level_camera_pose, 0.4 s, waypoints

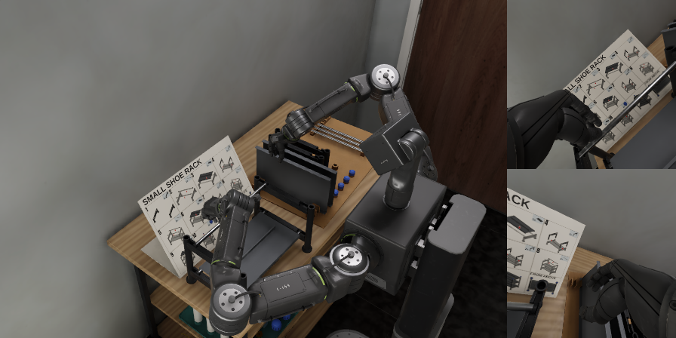R 78 1144 1332, -7 99 -15, -43 10 90, 31, tips 9 18 104, 18 61 105, 3 61 105, -8 34 55, -18 33 50. L -102 1147 1052, -3 99 13, 70 11 -71, 0, tips 13 -30 105, 20 -42 106, 5 -42 105, -8 -34 56, -18 -33 50. Base. Camera 1407, 0 67 74, 100 0 0
R520786583493599485457510590031t500500500i500500500m500500500r500500500l500500500 L474787513497599513570511429000t500500500i500500500m500500500r500500500l500500500 B500500500

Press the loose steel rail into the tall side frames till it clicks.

R537789607487598485473511596031r500500499l501500500 L477790527500600500578500437000t501487496i499505498m500505498r500500499
